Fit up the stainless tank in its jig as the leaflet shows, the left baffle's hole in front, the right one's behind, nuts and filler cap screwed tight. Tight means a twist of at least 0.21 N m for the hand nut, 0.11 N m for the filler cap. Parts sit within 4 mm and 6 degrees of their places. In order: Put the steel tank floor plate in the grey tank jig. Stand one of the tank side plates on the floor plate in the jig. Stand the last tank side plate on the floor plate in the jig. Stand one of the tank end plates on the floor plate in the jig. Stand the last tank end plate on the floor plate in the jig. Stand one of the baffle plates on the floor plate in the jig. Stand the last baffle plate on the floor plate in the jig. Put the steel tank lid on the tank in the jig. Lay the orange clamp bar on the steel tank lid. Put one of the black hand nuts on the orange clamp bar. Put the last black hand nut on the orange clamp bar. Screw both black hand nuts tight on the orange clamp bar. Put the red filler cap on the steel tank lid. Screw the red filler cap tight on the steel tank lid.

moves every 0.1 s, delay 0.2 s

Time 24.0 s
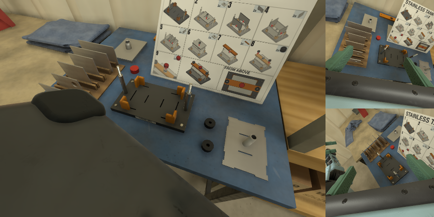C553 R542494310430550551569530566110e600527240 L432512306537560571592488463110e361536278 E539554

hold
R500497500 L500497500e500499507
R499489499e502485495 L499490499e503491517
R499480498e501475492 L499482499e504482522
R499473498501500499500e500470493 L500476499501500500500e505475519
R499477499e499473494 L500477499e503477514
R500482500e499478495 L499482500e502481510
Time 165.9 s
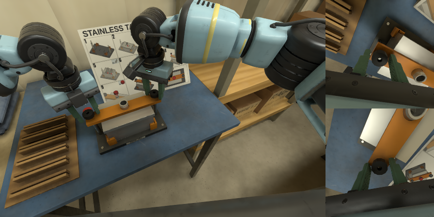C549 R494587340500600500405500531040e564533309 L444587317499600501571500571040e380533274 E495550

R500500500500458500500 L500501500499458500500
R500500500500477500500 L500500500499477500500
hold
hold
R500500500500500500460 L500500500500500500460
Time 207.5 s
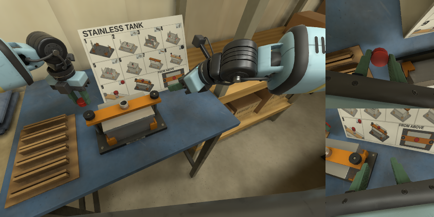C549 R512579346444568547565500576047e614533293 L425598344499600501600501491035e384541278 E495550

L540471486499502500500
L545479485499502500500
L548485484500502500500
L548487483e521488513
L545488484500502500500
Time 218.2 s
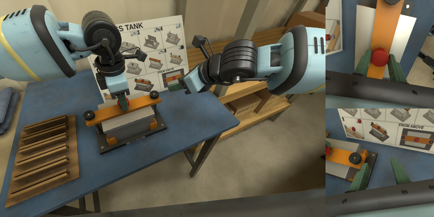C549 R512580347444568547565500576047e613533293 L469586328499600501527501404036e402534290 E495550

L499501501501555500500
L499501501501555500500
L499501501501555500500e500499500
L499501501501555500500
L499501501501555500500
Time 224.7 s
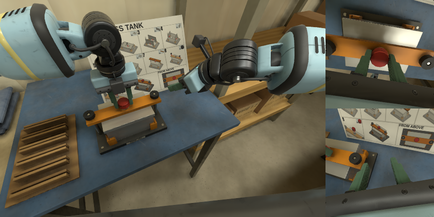C549 R512579347444568547565500576047e614533293 L469586328499600501597501525036e402532290 E495550

L499500501501555500500
L499500501501555500500
L499500501500555500500e500500500
L499500501500555500500
L499500501501555500500
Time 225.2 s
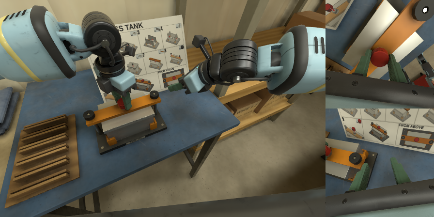C549 R512580347444568547565500576047e614533293 L469586328499600501571501429036e402535290 E495550

L499500501501555500500
L499500501500554500500
L499500501500555500500e500500500
L499500501501555500500
L499500501501555500500
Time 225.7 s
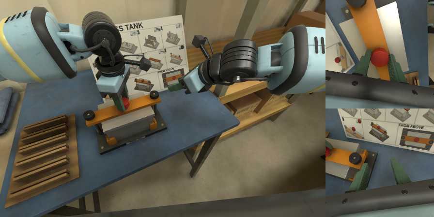C549 R512580347444568547565500576047e614533293 L469586328499600500477500403036e402536290 E495550

L499500501501555500500
L499500501501555500500
L499500501500554500500
L499500501500554500500e500500500
L499500501501555500500
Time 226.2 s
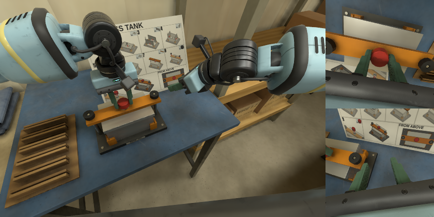C549 R512580346444568547565500576047e613533293 L469586328499600501405499470036e402537290 E495550

L499500501501555500500
L499500501500555500500
L499500501500551500500e500500500
L499500501500532500500
L499500501500512500500
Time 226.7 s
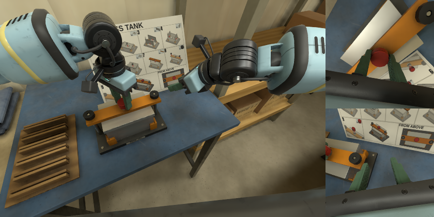C549 R512580346444568547565500576047e614533293 L469586328499600501425498566036e402538290 E495550

hold
hold
L500500500500500500500
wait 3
L500500500500500500514
L500500500500500500509
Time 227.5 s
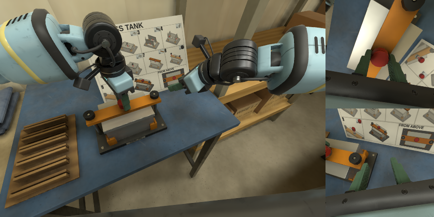C549 R512580346444568547565500576047e614533293 L469586328499600501439498579036e402538290 E495550

hold
hold
L500500500500498500500
L500500500500481500500
L499500501500461500500
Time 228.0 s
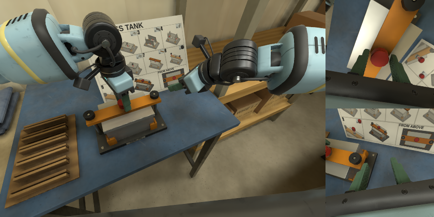C549 R512580346444568547565500576047e614533293 L469586328499600501439498579045e402538290 E495550

L499500501500450500500
L500500500500447500500
L500500500500446500500
L500500500500446500500
L500500500500446500500e499496499
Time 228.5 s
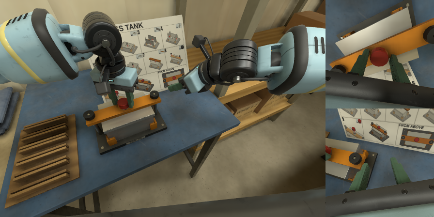C549 R512580346444568547565500576047e614533293 L469586328498600501401498513045e402538290 E495550

L500500500500446500500
L500500500500445499500
L500500499500445499500
L500500500500446500500
L500500500500446500500
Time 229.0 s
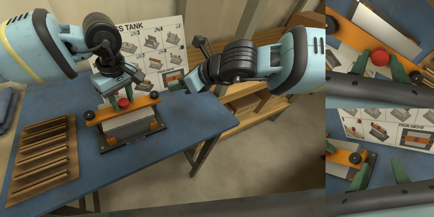C549 R512580347444568547565500576047e613533293 L469587329499600501437500422045e402537290 E495550

L500500500500446500500e500495500
L500500500500446500500
L500499500500446500500
L501499500500446500500
L500500500500445500500
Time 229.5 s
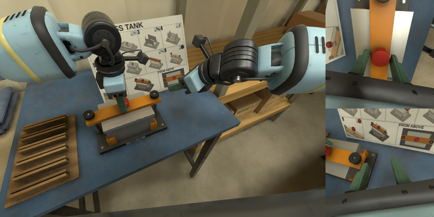C549 R512579346444568547565500576047e614533293 L469586328499600501533501406045e402535290 E495550

L500501500500446500500
L500500500500462500500
L500500500500484500500
hold
L500500500500500500460
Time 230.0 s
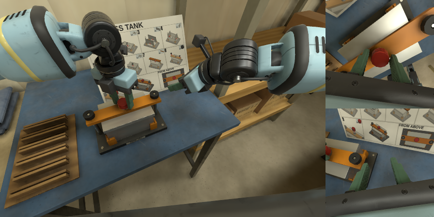C549 R512579346444568547565500576047e614533293 L469586328499600501593501462045e402535290 E495550

L500500500500500500460
L500500500500500500460
L499500500500500500490
L499500500500501500490
L499500500500517500490
L499500500500539500500e499498499
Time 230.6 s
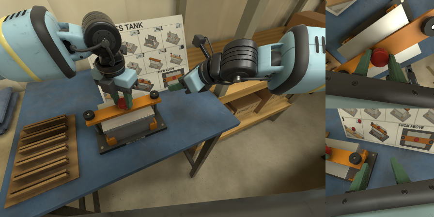C549 R512579346444568547565500576047e614533293 L469586328499600501593501463036e402535290 E495550

L499500500500551500500
L499500500501555500500
L499500501501555500500
L499500501500556501500
L499500501500556501500
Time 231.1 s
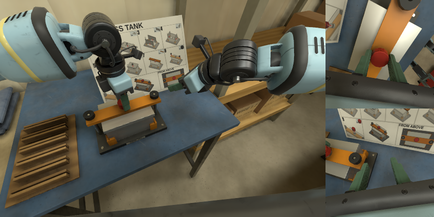C549 R512580347444568547565500576047e613533293 L469586328499600501549501413036e402535290 E495550

L499500501500556500500e500499500
L499500501501555500500
L499500501501555500500
L499500501500556500500
L499500501501556500500
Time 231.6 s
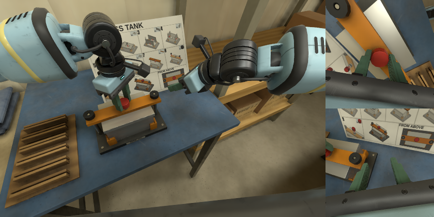C549 R512580346444568547565500576047e613533293 L469586328499600501449500414036e402536290 E495550

L499500501501556500500
L499500501500555500500e500499500
L499500501500546500500
L499500501501533500500
L499500501501526500500
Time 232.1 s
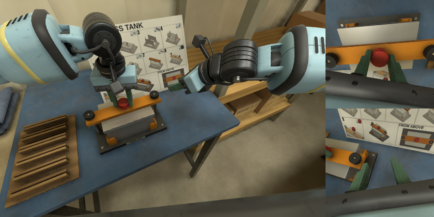C549 R512580346444568547565500576047e614533293 L469586328499600500400499500036e402537290 E495550

L499500501500524500500
L499500501500523500500
L499500501500523500500
L499500501500517500500
hold
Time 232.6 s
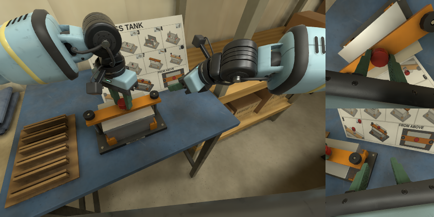C549 R512579346444568547565500576047e614533293 L469586328499600501413498549036e402538290 E495550

hold
L499500501500501500516
hold
hold
hold
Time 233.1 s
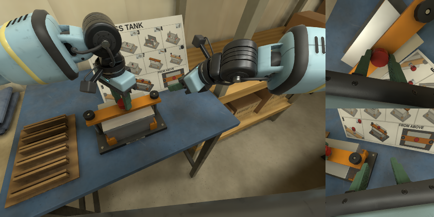C549 R512579346444568547565500576047e614533293 L469586328499600501421498561036e402538290 E495550

hold
L501494500
L500486500
L499477499
L496471497
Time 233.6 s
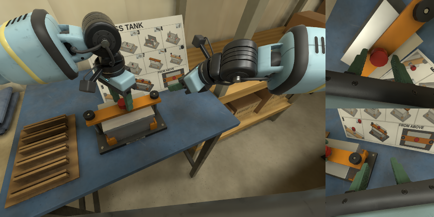C549 R512580346444568547565500576047e614533293 L469586328499600501421499562052e402538290 E495550

L488469492
L478472486e480484487
L473478483
L475484484
L481489487
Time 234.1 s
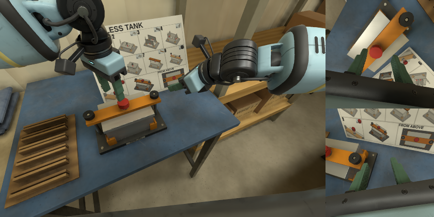C549 R512580346444568547565500576047e613533293 L464571325499600501421498562052e398530287 E495550

L486491491
L492495495
hold
hold
hold
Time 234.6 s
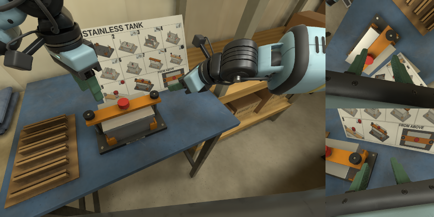C549 R512579346444568547565500576047e614533293 L454565319499600501421499561052e389528281 E495550

hold
hold
hold
hold
hold
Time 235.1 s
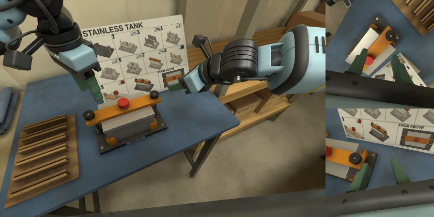C549 R512579346444568547565500576047e614533293 L454565319499600501421499562052e389528281 E495550

hold
hold
hold
hold
hold
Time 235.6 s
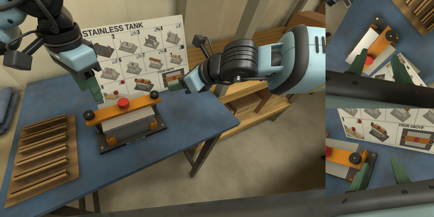C549 R512579346444568547565500576047e614533293 L454565319499600501421499562052e389528281 E495550

done
